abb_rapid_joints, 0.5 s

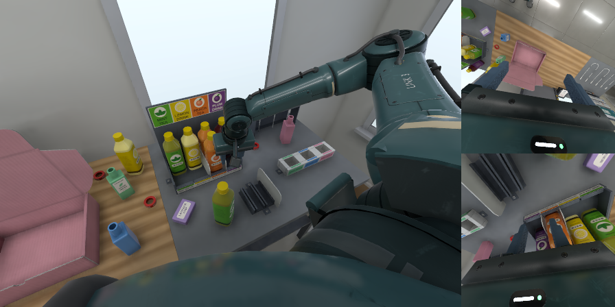R joints 101 61 -124 116 69 -64 83, 434 -300 167, 22 -9 -97, 37 93 0, 44. L joints 168 33 -147 67 -38 115 -166, 382 338 664, 0 0 -100, 0 100 0, 110. Torso joints 497. Base. Head -36 46. Camera 94 -48 626, 56 -41 -72, -59 -81 0
T_ROB_R: MoveAbsJ [101.1,61.3,-123.8,116.1,69.0,-63.5,82.9], vmax, fine, tool0;
T_ROB_R: g_MoveTo 43.8;
T_ROB_L: MoveAbsJ [168.1,32.8,-146.8,67.0,-38.0,115.3,-166.4], vmax, fine, tool0;
T_ROB_L: g_MoveTo 110.0;
Set_torso [496.9];
Set_base [0.0,0.0,0.0];
Set_head [-36.3,45.8];

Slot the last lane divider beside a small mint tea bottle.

T_ROB_R: MoveAbsJ [89.7,87.0,-123.2,128.5,53.5,-58.2,66.1], vmax, fine, tool0;
T_ROB_L: MoveAbsJ [168.0,32.8,-146.8,66.9,-38.0,115.4,-166.4], vmax, fine, tool0;
Set_base [-0.1,-0.1,0.0];
